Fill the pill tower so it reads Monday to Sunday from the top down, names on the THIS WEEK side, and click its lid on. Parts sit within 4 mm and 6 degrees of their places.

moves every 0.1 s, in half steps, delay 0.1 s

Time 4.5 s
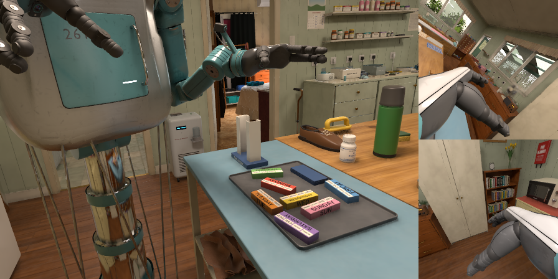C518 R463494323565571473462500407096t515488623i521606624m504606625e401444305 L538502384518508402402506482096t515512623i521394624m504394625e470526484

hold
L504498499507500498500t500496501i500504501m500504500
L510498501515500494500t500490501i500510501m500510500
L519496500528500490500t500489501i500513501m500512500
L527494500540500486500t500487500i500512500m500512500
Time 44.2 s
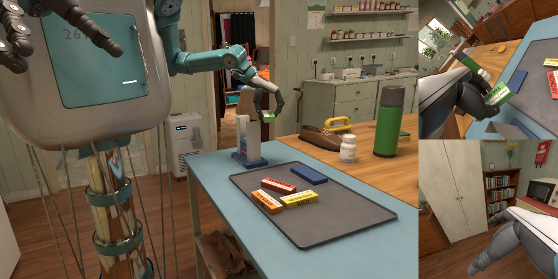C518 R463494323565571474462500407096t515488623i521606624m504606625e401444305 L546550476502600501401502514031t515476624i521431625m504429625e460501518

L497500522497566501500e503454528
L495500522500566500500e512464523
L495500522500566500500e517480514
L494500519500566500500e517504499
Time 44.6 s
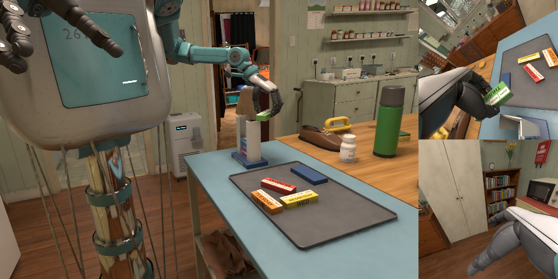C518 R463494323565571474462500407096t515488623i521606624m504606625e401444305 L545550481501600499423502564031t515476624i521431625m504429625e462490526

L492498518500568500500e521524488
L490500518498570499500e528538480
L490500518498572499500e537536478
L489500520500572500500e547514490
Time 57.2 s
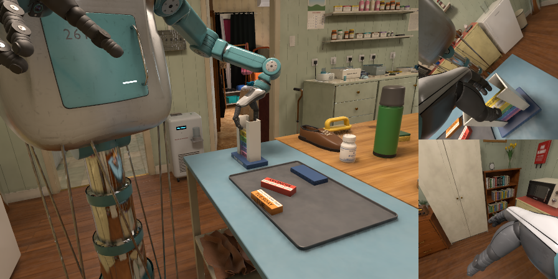C518 R463494323565571473462500407096t515488623i521606624m504606625e401444305 L531562498503600500595497531046t515484625i521423626m504423625e494486523

L499432477e498474512
L501458452499498502500
L501484425499498504500
L503510402499496504500
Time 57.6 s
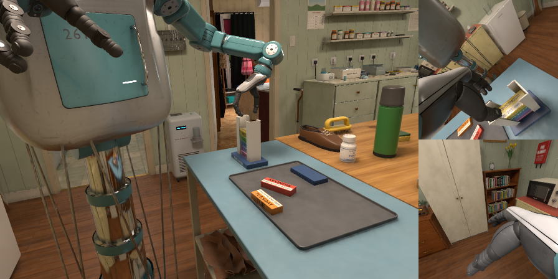C518 R463494323565571473462500407096t515488623i521606624m504606625e401444305 L530550491503600500595497531046t515484625i521423626m504423625e494481525

L502528385
L500544378499496502500
L500556378497496501500
L502562379497496503500
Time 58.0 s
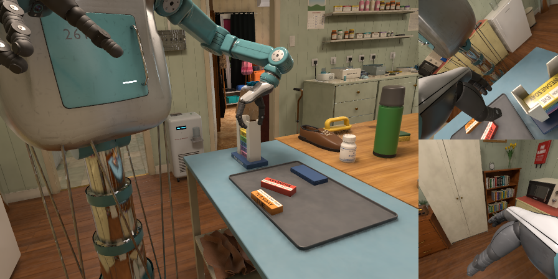C518 R463494323565571473462500407096t515488623i521606624m504606625e401444305 L530557466501600501594499534046t515484625i521423626m504423625e505485517

L502564377497496503500e528580414
L503564375497496501500
L501564374497496501500
L499562380497496501500
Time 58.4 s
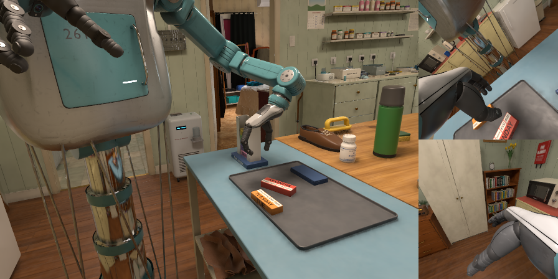C518 R463494323565571473462500407096t515488623i521606624m504606625e401444305 L531571440498600500593502536046t515484625i521423626m504423625e513501499

L499560386
L501556408498498499500
L501548433500498500500
L500532462
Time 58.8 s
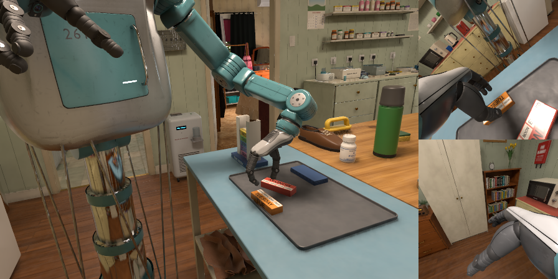C518 R463494323565572473462500407096t515488623i521606624m504606625e401444305 L531584418497600499592503538046t515484625i521423626m504423625e514512476

L499520483
hold
hold
L502500501
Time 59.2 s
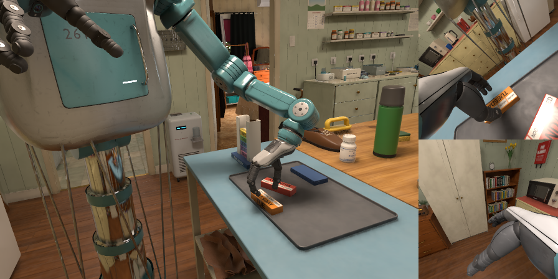C518 R463494323565571473462500407096t515488623i521606624m504606625e401444305 L531587414497600499592503538046t515484625i521423626m504423625e514514469

hold
hold
L498512499
L498524499
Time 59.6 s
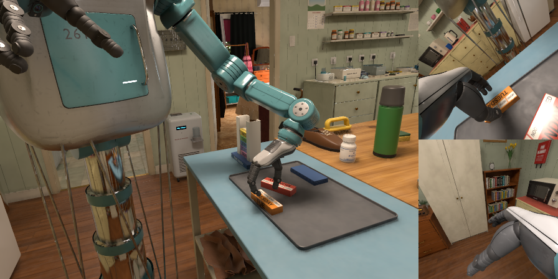C518 R463494323565571473462500407096t515488623i521606624m504606625e401444305 L531588414497600499592503538046t515484625i521423626m504423625e514514469

L500532500
L502532501t500495500i500503500m500503500
L500524500t500489500i500509500m500509500
L500514500t500488500i500512500m500512500
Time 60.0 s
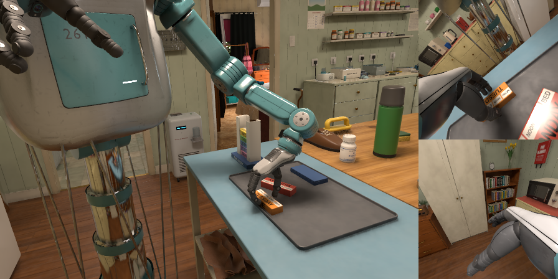C518 R463494323565571473462500407096t515488623i521606624m504606625e401444305 L531594414497600499592503538042t515481625i521425626m504425625e513515465

L500506500t500494499i500504499m500502499
Lt501490497i500505498m501501498
L499502502500498500500t501484495i500508497m501503498
L500502500t501484496i500509498
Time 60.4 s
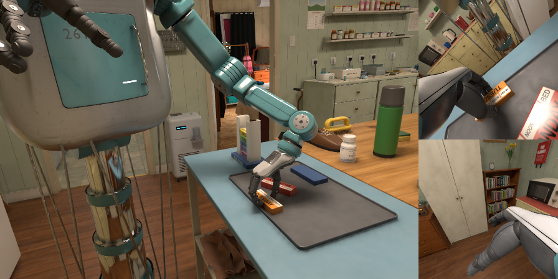C518 R463494323565571473462500407096t515488623i521606624m504606625e401444305 L531595414497600499592503539032t515476624i521429625m504429625e513515464

L500498500i500510498m500505499
L500486500
L501470503
L501446517i499510498
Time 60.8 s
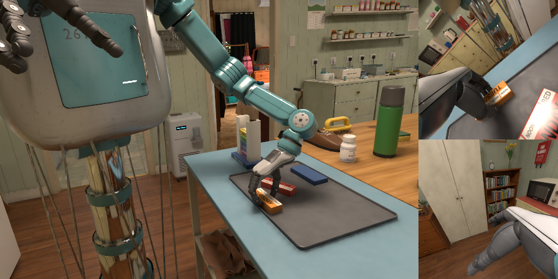C518 R463494323565571473462500407096t515488623i521606624m504606625e401444305 L531593414497600499592503539031t515475624i522429625m504429625e513515465

L499426535500502500500
L500412565
L502408591499502502500
L501408612499504502500
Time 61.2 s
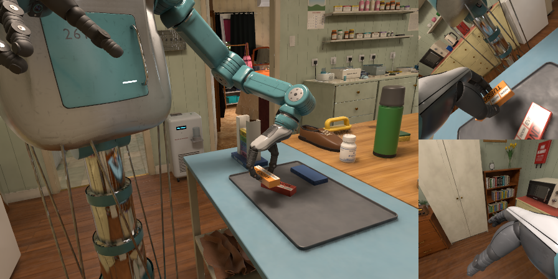C518 R463494323565571474462500407096t515488623i521606624m504606625e401444305 L531577424498600499592502538031t515475624i521429625m504429625e514511480

L500412624
L500418624500504500500
L501424620e482412593
L501438620499504502500e468428578
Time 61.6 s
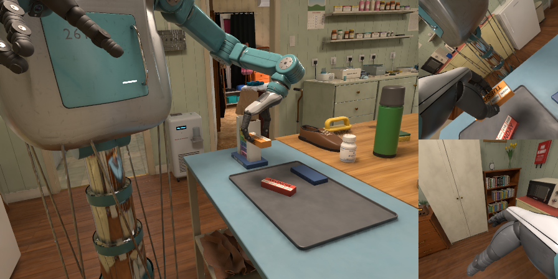C518 R463494323565571474462500407096t515488623i521606624m504606625e401444305 L531558450498600499593502536031t515475624i521429625m504429625e513494505

L500454622e454452565
L501472626502504501500
L502488629502504501500
L501496620
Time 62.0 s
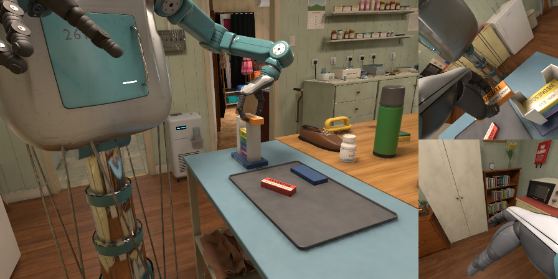C518 R463494323565571474462500407096t515488623i521606624m504606625e401444305 L531550476498600498594503533031t515475624i521429625m504429625e504483519

L499500605502502501500
L500502578
L500502551502502501500
L500502525
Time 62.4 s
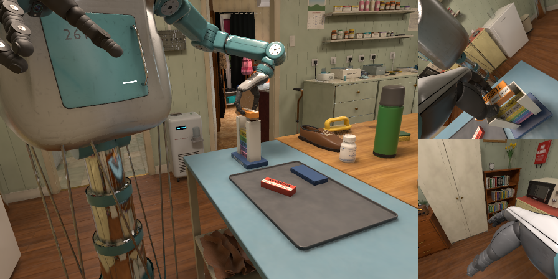C518 R463494323565571473462500407096t515488623i521606624m504606625e401444305 L531549496497600498595503532031t515475624i521429625m504429625e496482524

hold
Lt502485497
hold
hold
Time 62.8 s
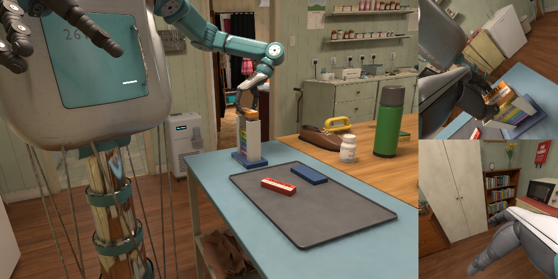C518 R463494323565571473462500407096t515488623i521606624m504606625e401444305 L531550498497600499595503531031t515475624i521429625m504429625e495481525

L502508501
L503516499
L501522498
L500528500
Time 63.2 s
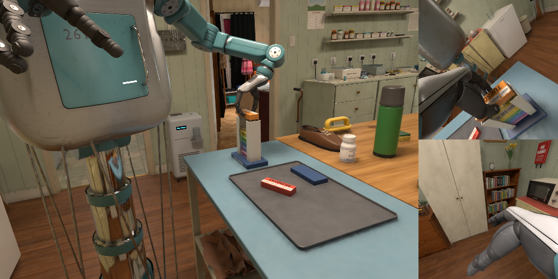C518 R463494323565571473462500407096t515488623i521606624m504606625e401444305 L531552497497600499595503531031t516475624i521429625m504429625e495482524

L500538500500502500500
L500546500
L500544500
L500536500t501488497i500508498m500504499
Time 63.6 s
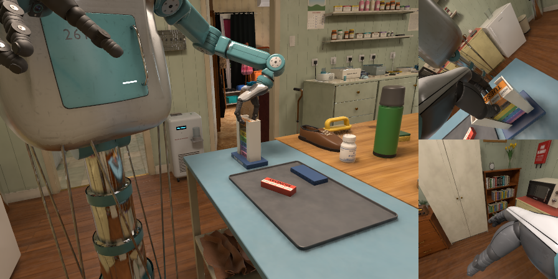C518 R463494323565571473462500407096t515488623i521606624m504606625e401444305 L531561497497600499595503531031t516475624i521429625m504429625e497484522

L500524500t501496499i500503499m500502499
L500512500t500501500i500499500m500499500
L500504500t500501500
Lt500501500i500498500m500498500
